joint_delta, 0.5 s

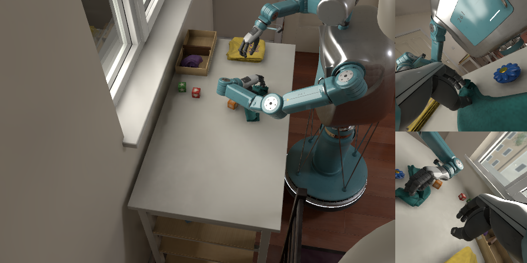R joints 29 61 -21 130 62 -59 8, 465 -224 114, 14 11 -98, 76 63 18, 26, tips 15 26 124, 21 67 125, 4 68 126. L joints 69 0 -68 47 119 -95 -101, 411 -59 33, -41 -32 -86, 67 53 -52, 34, tips 15 -23 125, 22 -72 127, 4 -72 126. Torso joints 221. Base. Camera 496 1369 1423, 10 -63 -77, -99 -9 -6

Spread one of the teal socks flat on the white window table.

R500500500500500500500501t500500500i500500500m500500500 L551550467654419555615520t500511500i499490498m500490499 B500500500
